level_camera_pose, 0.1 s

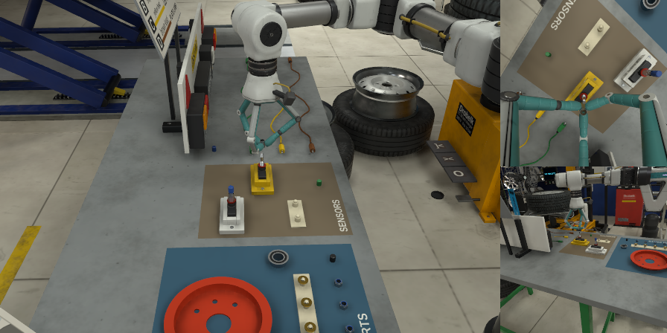R 22 575 892, 0 100 0, -98 0 -18, 8, tips 0 -11 167, 9 5 167, -9 5 167. Base. Camera 652, -1 56 83, 100 1 0
R506644473500600500402500482008t500500500i500500500m500500500 B500500500

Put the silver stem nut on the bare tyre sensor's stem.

R506644473500600500402500480000t500504498i495497498m504497498
